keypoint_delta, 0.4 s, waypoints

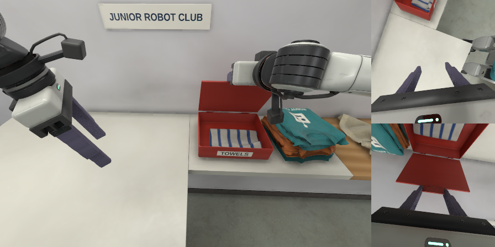R 174 208 461, 5 45 89, -100 0 5, 70. L -194 276 247, 22 97 13, 46 1 -89, 80. Base. Head 0 40. Camera 1248, 0 65 76, 100 0 0

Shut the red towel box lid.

R497525453493522487506523486 L500500500 B500500500 E500500
